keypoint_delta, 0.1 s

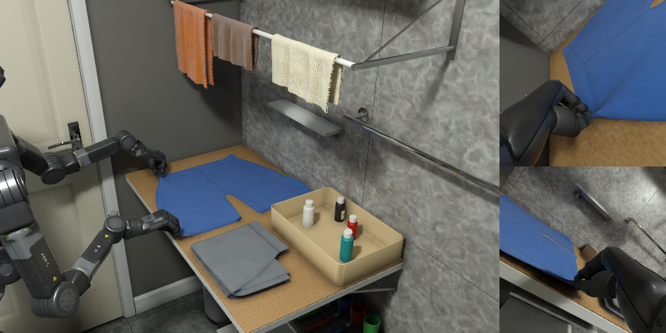R -275 971 1386, 55 77 33, 66 -64 39, 0, tips 15 43 125, 22 54 127, 2 50 125, -12 47 122, -28 49 109. L -395 985 1815, 8 100 5, -86 9 -51, 0, tips 15 -39 124, 22 -51 126, 5 -49 125, -12 -47 122, -28 -49 110. Base. Camera 1806, 0 46 89, 100 1 0

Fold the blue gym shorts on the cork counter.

R498482500500500499500500499t505536482i497478490m502491495r500500500l500501500 L491489495512500509512497509t505468483i497520490m500509495r500500500l500499500 B500500500
